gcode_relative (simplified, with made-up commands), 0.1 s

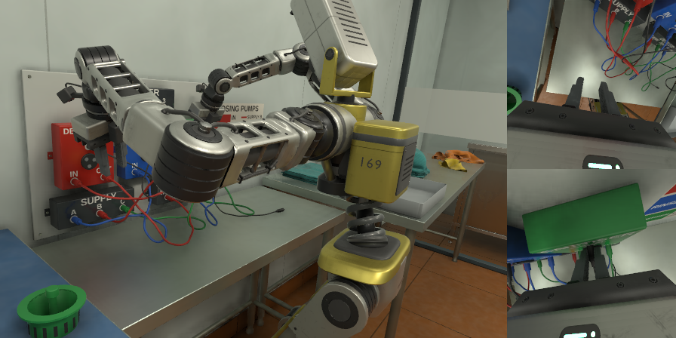R 543 -18 277, 48 -3 -87, -7 -100 0, 12. L 354 417 278, 26 -30 -92, 1 -95 31, 30. Base. Camera -264 831 460, 54 -81 -24, -82 -57 8

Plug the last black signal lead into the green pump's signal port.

T1 G91 G1 X-0.4 Y-0.1 Z-0.3 A0.0 B0.0 C0.0 S32.5
